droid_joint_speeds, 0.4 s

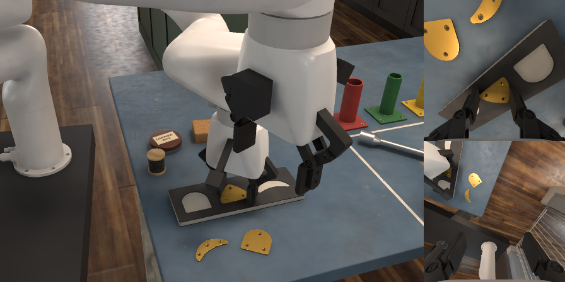R joints 58 -15 -29 114 -7 79 1, 435 -158 268, 0 0 -100, 51 -86 0, 89. L joints 53 12 -19 127 6 42 -94, 448 66 35, 0 0 -100, -83 56 0, 51. Camera 295 -551 584, 14 80 -58, 99 -17 1

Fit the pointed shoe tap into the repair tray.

[0.00, 0.00, 0.00, 0.00, 0.00, 0.00, 0.00, 0.00, 0.00, 0.00, 0.00, 0.00, 0.00, 0.00, 0.00, 0.31]
